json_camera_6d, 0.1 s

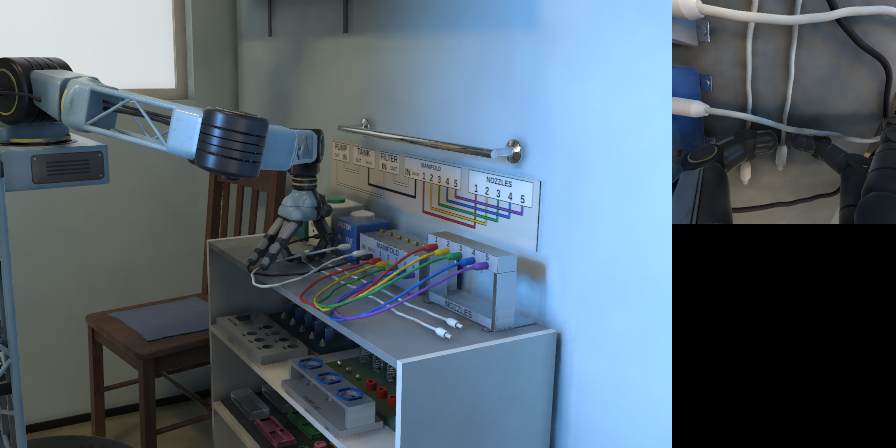R -77 89 1887, -1 98 20, -83 10 -55, 14, tips 0 -20 158, 30 124 157, 0 18 160, -30 123 159. Camera 491, 0 -98 -21
{"arm": {"position": [-0.077, 0.089, 1.887], "rotation": [0.560, 0.171, -0.811, -0.828, 0.099, -0.551], "gripper": 0.014, "thumb": [0.000, -0.020, 0.158], "index": [0.030, 0.124, 0.157], "middle": [0.000, 0.018, 0.160], "ring": [-0.030, 0.123, 0.159]}}

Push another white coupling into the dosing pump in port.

{"arm": {"position": [-0.077, 0.094, 1.889], "rotation": [0.560, 0.173, -0.810, -0.828, 0.101, -0.551], "gripper": 0.009, "thumb": [0.000, -0.016, 0.158], "index": [0.030, 0.124, 0.157], "middle": [0.000, 0.014, 0.160], "ring": [-0.030, 0.125, 0.157]}}
